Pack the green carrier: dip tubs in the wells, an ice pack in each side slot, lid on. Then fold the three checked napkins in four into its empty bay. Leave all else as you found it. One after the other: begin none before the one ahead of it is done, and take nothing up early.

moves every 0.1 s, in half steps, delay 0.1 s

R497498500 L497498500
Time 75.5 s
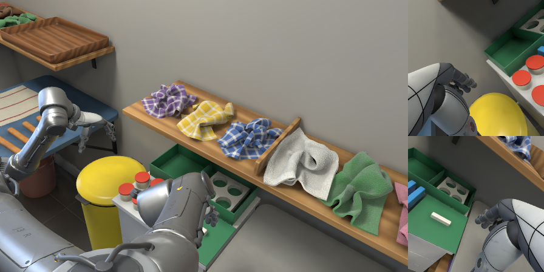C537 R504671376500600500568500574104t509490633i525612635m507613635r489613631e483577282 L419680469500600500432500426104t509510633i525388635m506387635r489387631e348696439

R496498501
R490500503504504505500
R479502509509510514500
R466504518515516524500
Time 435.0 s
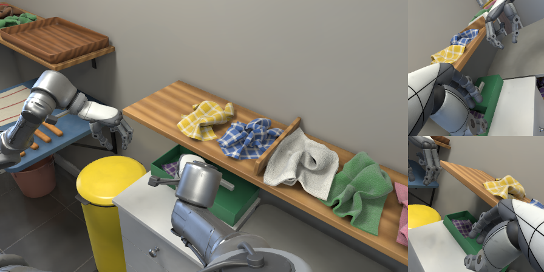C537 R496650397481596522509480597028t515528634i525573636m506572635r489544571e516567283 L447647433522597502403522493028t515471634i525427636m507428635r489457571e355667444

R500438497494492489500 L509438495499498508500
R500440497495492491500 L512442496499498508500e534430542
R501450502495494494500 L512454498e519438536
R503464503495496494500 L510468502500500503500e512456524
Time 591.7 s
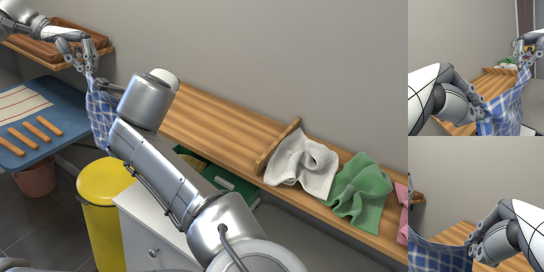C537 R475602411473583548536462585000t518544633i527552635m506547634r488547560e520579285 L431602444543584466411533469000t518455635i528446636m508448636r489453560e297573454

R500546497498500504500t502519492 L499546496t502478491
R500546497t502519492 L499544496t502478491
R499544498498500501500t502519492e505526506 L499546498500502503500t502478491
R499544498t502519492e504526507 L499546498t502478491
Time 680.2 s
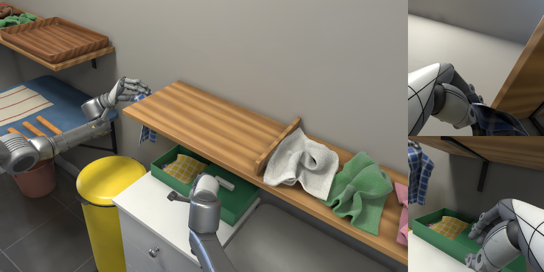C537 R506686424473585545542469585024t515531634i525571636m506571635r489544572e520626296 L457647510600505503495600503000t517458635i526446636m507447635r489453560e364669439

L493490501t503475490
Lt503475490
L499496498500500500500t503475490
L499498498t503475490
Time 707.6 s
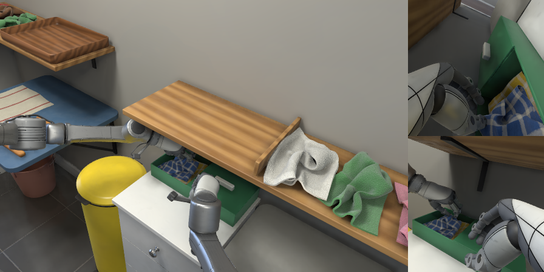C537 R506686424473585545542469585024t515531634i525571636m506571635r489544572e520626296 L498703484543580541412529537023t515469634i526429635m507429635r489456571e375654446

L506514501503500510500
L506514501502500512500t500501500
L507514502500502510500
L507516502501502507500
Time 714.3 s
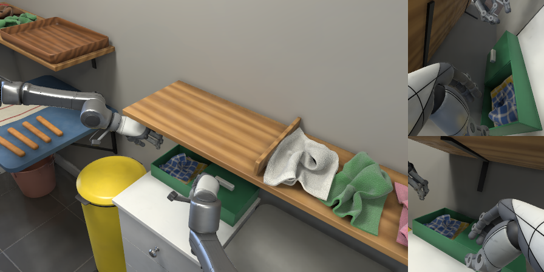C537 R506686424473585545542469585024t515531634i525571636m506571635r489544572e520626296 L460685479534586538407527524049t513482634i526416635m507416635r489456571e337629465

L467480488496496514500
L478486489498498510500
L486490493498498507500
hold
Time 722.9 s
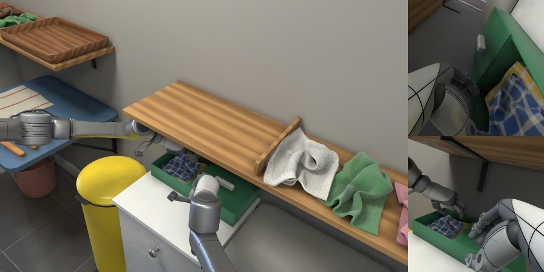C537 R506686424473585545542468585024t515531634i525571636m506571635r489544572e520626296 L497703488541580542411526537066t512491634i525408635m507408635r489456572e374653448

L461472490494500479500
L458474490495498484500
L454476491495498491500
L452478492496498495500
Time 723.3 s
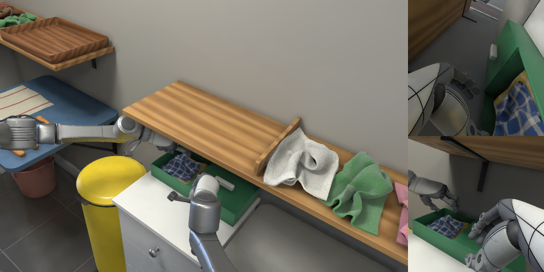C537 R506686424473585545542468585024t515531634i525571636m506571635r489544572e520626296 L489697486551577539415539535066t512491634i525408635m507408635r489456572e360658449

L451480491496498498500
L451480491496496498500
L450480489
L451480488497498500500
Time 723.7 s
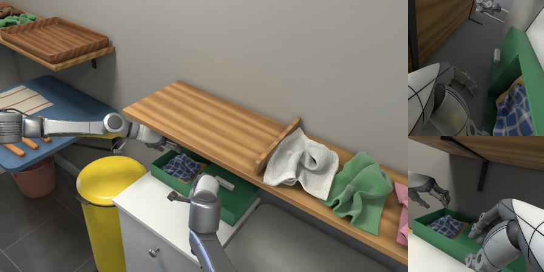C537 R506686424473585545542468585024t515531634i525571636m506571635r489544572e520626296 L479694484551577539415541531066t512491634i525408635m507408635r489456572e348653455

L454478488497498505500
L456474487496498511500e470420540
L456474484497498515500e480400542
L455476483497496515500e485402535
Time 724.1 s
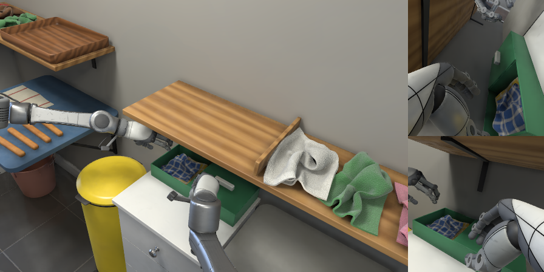C537 R506686424473585545542469585024t515531634i525571636m506571635r489544572e520626296 L469690482547580538412538529066t512491634i525408635m507408635r489456572e340637463

L456474484495496517500e485426523
L458474483497496518500e482452512
L460476483497496515500e484464508
L466480487499498514500e487472506
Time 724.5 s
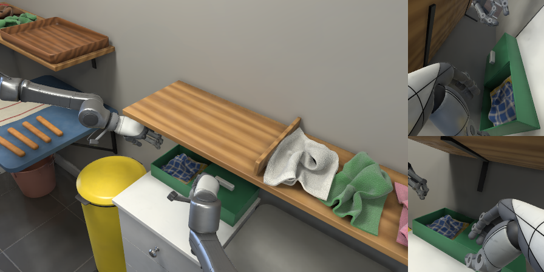C537 R506686424473585545542469585024t515531634i525571636m506571635r489544572e520626296 L460685479537585538408528526066t512491634i525408635m507408635r489456572e335624466

L477486488498498510500
L485492491498498507500
hold
hold
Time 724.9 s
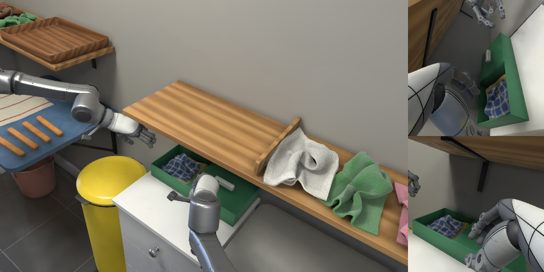C537 R506686424473585545542469585024t515531634i525571636m506571635r489544572e520626296 L455683478531587537406523524066t512491634i525408635m507408635r489456572e333622467

hold
hold
hold
L503498497
hold
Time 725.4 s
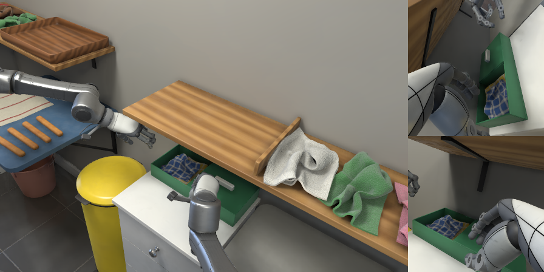C537 R506686424473585545542469585024t515531634i525571636m506571635r489544572e520626296 L455683478531588537406523524066t512491634i525408635m507408635r489456572e333622467

hold
hold
Rt500498500i500502500m500502500 L499498496500502500500t500501500i500498500m500499500
R498498494t499495500i500505500m500506500 L496498495t499505500i500495500m500495500
R498496491t499492500i500508500m500509500 L492498491t499508500i500492500m500492500
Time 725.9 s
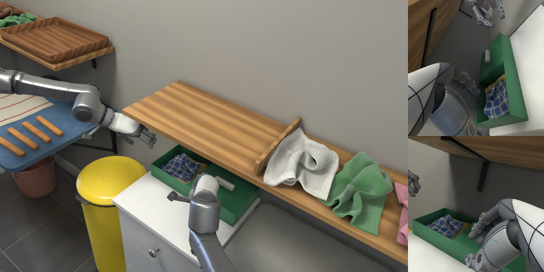C537 R506686424473585545542469585026t515529634i525572636m506572635r489544572e520626296 L456683478531588537406523525068t512491634i525407635m507407635r489456572e334622467

R496496488t498490500i500510500m500510500 L490498488502502499500t498510500i500490500m500490500
R493496485t498489500i500511500m500510500 L487498485502504499500t498510500i500490500m500490500
R493496482t498489500i500511500m500510500 L483498483502506499500t498510500i500491500m499489500
R494494479502502499500t498489500i500511500m500511500 L481498480502506499500t499508499i500492500m499491500
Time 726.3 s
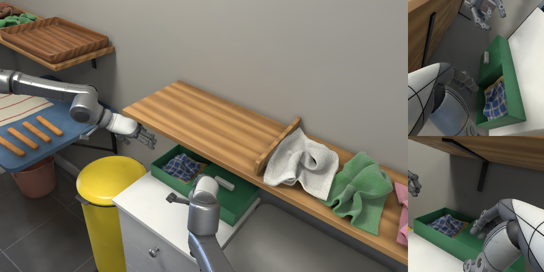C537 R505686421473585545542468585055t513515634i525587636m507586635r489544572e520626293 L453683475533587537407523528097t509506634i526392635m507392636r489456572e331621467

R492494478t498489500i500510500m500511500 L479498478502506499500
R491496476500500497500t498489500i500510500m500511500 L481498477500506500500
R492496478500500497500t498490500i500510500m500511500 L479498478500506500500
R494496477t498490500i500511500m500510500 L479500478502508499500
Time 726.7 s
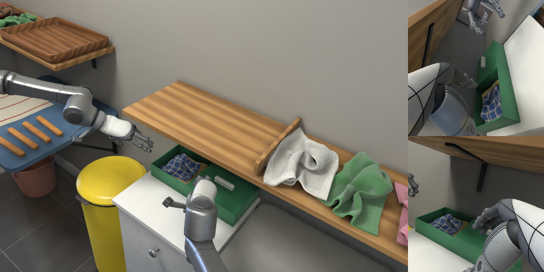C537 R504685417475585546542467585080t511503634i526599636m507599635r489544572e520626289 L450683471534587536408523531104t509510633i526389635m506387636r489456572e327621466

R494496477502500499500t498490499m500510500 L479498478500506497500e486494499
R492496478t499492499i500506500m500508500 L479498478500506497500e487488500
R494496477502500499500i500505499 L481498477502506499500e489494499
R494496477 L481498477500506500500
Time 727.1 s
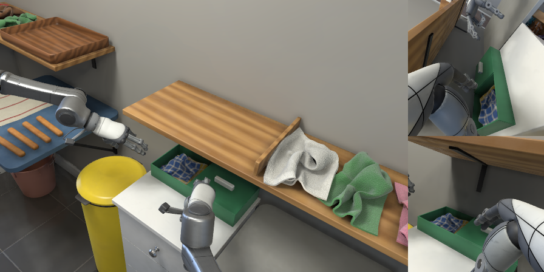C537 R503685412475585546542466584104t509491633i526610636m507611636r489544572e520626284 L446683467538586535410525536104t509510633i526389635m506387636r489456572e323619466

R492496478502500499500m500501500 L479498478500506500500
R492496478 L479498478502508499500
R491496476502502499500 L479498478502508499500
R493496475e500492484 L481498477502506499500
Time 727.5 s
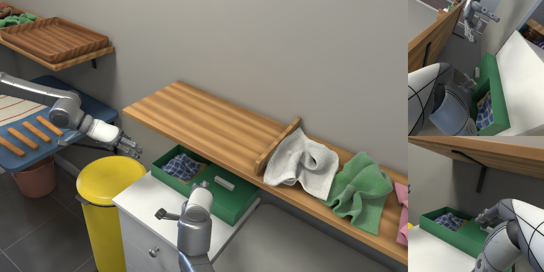C537 R502684408476585547542465584104t509490633i526612635m507612636r489544572e519626279 L442683463540585534412525541104t509510633i526389635m506387636r489456572e319618465

R492496478500500497500e500494487 L481498477502506499500
R495496478500500497500e499496483 L481498477500506500500
R492496478 L479498478500506500500
R491496476502500499500 L481498477500506497500
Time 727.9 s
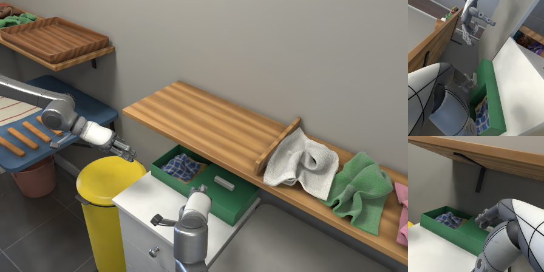C537 R501684403478585548542464583104t509490633i526612635m507612636r489544572e519625276 L438683459542585533414525545104t509510633i526389635m506387636r489456572e315617465

R492496478 L481498477500506497500
R495496478502500499500 L481500480502506499500
R494496479 L484498480502506499500
R493496482 L485498481500506500500
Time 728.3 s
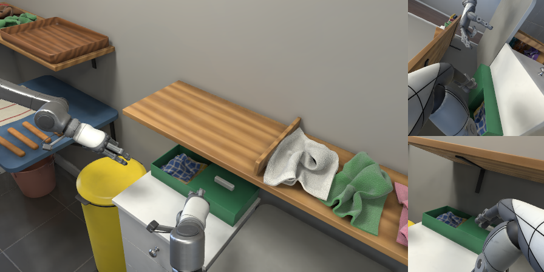C537 R499683399479585549542463583104t509490633i526612635m507612636r489544572e518625271 L434683455544584532417526549104t509510633i526389635m506387636r489456572e311617464

R495496484502500499500 L487498485500506500500
R497498487 L490500488
R497498490 L491498489502502499500
L494498492
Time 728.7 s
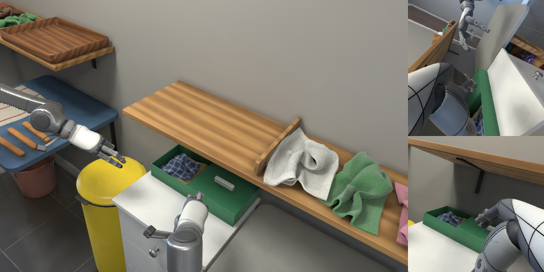C537 R499683396480585549542462582104t509490633i526612635m507612636r489544572e517625268 L432683452545584530418526551104t509510633i526389635m506387636r489456572e309618463

R497498497
R497498497 L499498496
L499498496
hold
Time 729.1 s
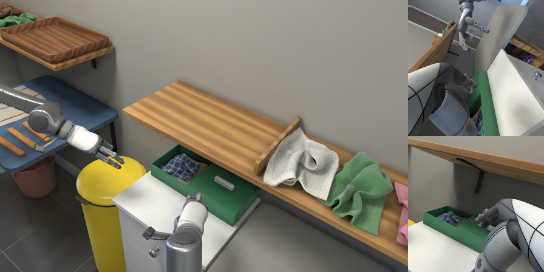C537 R498683395479585549542462583104t509490633i526612635m507612636r489544572e517625268 L431683452546584530419526552104t509510633i526389635m506387636r489456572e309617463

hold
hold
hold
hold
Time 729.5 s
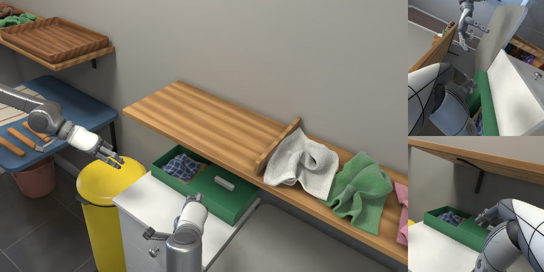C537 R498683395479585549542462583104t509490633i526612635m507612636r489544572e517625268 L431683452546584530418526552104t509510633i526389635m506387636r489456572e309617463

hold
hold
hold
hold
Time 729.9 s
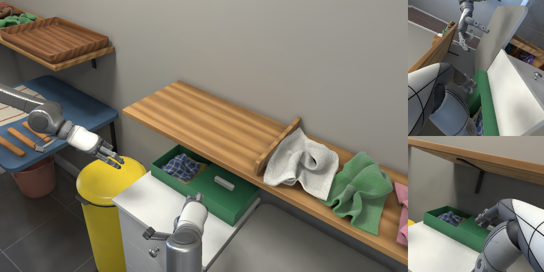C537 R498683395479585549542462583104t509490633i526612635m507612636r489544572e517625268 L431683452546584530419526552104t509510633i526389635m506387636r489456572e309617463

done
